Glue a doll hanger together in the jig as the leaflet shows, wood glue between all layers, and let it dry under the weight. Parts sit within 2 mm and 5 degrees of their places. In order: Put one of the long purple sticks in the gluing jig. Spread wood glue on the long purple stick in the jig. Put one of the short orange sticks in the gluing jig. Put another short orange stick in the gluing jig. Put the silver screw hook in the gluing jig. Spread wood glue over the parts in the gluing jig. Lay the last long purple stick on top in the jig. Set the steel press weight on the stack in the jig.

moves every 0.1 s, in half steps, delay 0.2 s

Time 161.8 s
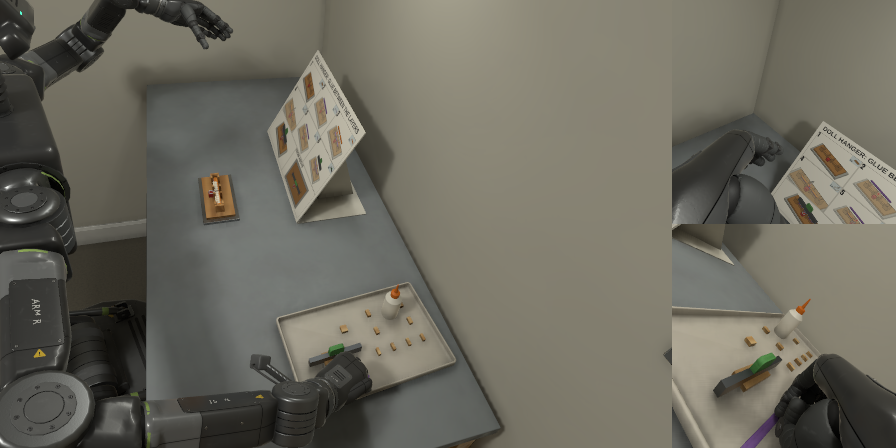C543 R529695350517597519564474572000t521543581i517551622m506543575r490540566l478539560e438626302 L441616536574561472470493405096t515512623i521394624m504394625r487393622l472396602e343639549

R508498515i497499499
R513498523
R517498526i497499499
R517498525i497500500
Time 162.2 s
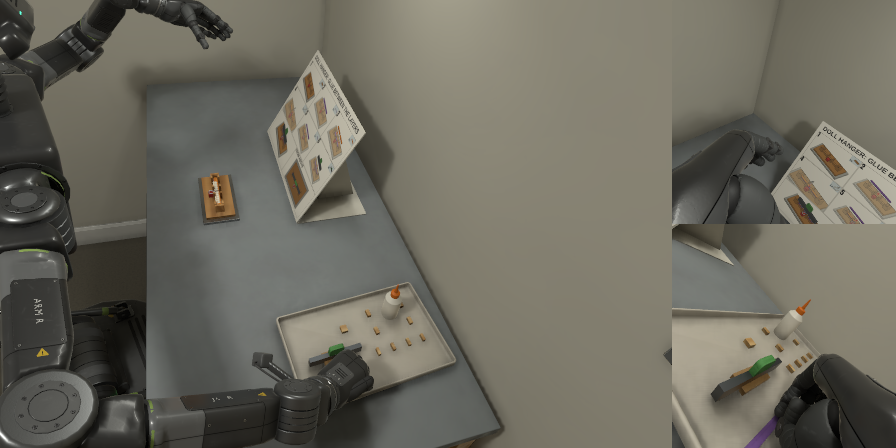C543 R530695352517597519564474572000t521543581i517551621m506543575r490540566l478539560e439626302 L441616536574561472470493405096t515512623i521394624m504394625r487393622l472396602e343639549

R515498524
R515496524
R515496524
R512496521
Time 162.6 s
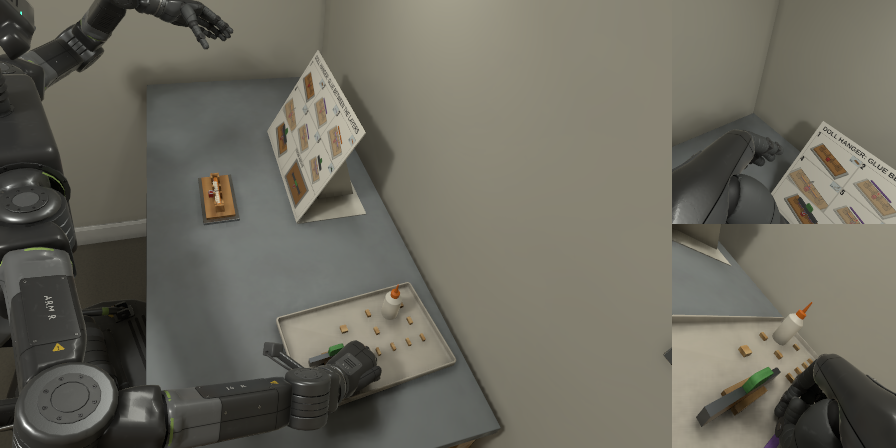C543 R534695357517597519564474572000t521543581i517552622m506543575r490540566l478539560e444626304 L441616536574561472470493405096t515512623i521394624m504394625r487393622l472396602e343639549

hold
R501486503
R498470499
R498466499
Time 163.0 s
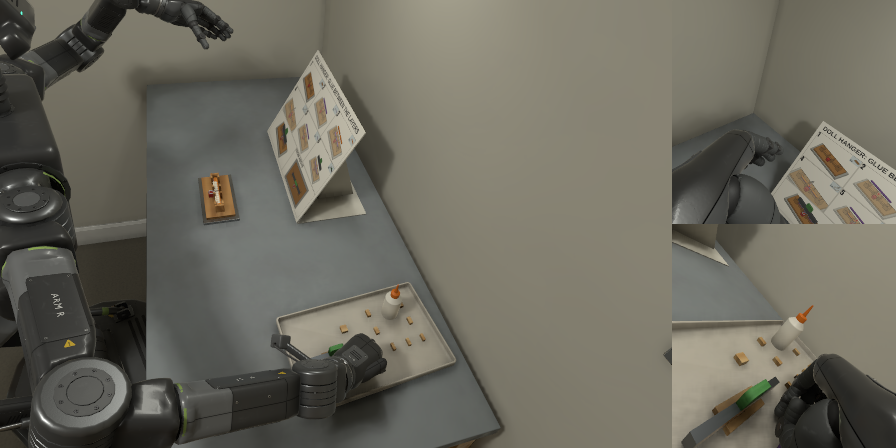C543 R536695360517597519564474572000t521543581i517552622m506543575r490540566l478539560e447627306 L441616536574561472470493405096t515512623i521394624m504394625r487393622l472396602e343639549

hold
R497492501
hold
hold
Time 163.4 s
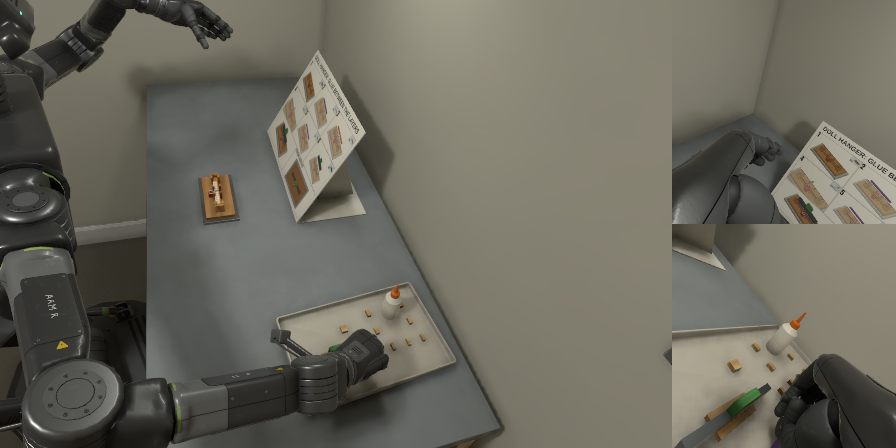C543 R536691360517597519564474572000t521543581i517552622m506543575r490540566l478539560e445626305 L441616536574561472470493405096t515512623i521394624m504394625r487393622l472396602e343639549

R498480499
R498462499
R496450499500500494500
R492452498498500487500
R486454491497500478500
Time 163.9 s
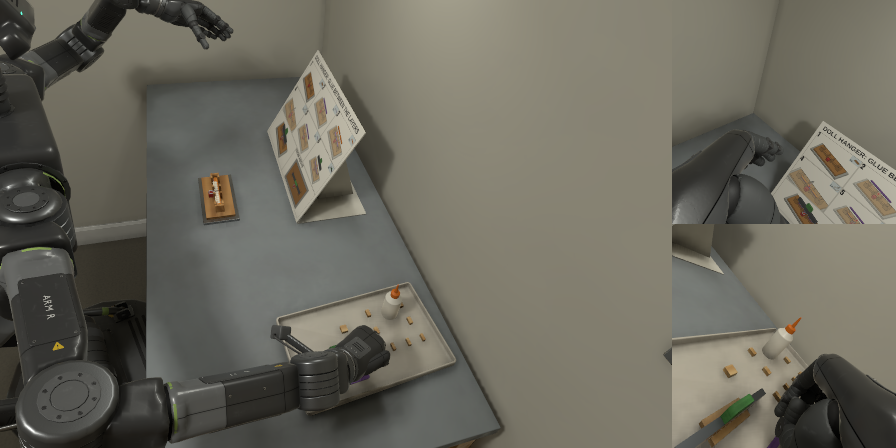C543 R536686360517597519564474572000t521543581i517552622m506543575r490540566l478539560e445626305 L441616536574561472470493405096t515512623i521394624m504394625r487393622l472396602e343639549

R480460483496500473500
R474478471e453504476
R471500461499500496500
R478526465502500513500
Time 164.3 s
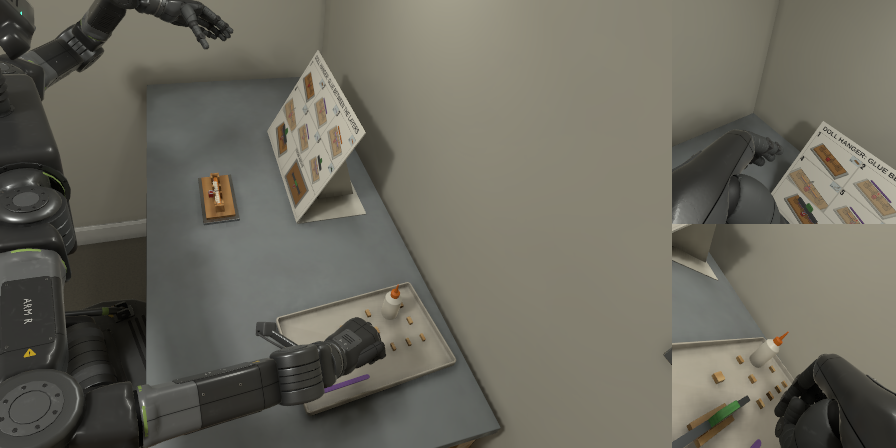C543 R534678357531593517560467573000t521543581i517552622m506543575r490540566l478539560e438625301 L441616536574561472470493405096t515512623i521394624m504394625r487393622l472396602e343639549

R485546474505500525500
R494552487505498525500
R497546495501498515500
R498526499500500506500
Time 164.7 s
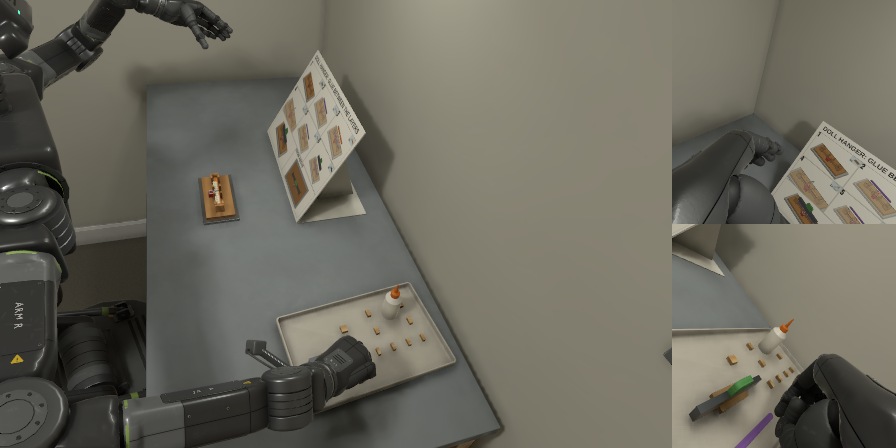C543 R530684351522596519563471572000t521543581i517552622m506543575r490540566l478539560e434626299 L441616536574561472470493405096t515512623i521394624m504394625r487393622l472396602e343639549

R498508499
hold
hold
R497498501
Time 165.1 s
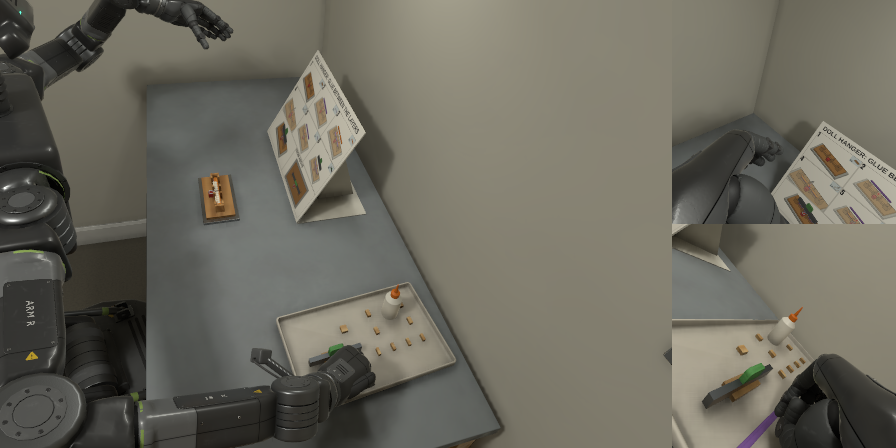C543 R530689350518596519564474572000t521543581i517552622m506543575r490540566l478539560e437626301 L441616536574561472470493405096t515512623i521394624m504394625r487393622l472396602e343639549

R497500501
R496504501
R496508499499500502500
R496510499
R498508499
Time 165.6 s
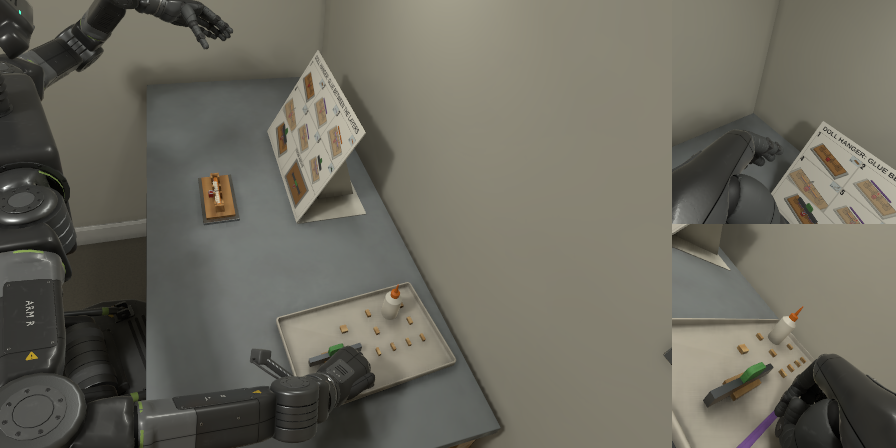C543 R529690350518596519564474572000t521543581i517552622m506543575r490540566l478539560e437626301 L441616536574561472470493405096t515512623i521394624m504394625r487393622l472396602e343638549

R497508501
R497508501
R497508501
R497506501
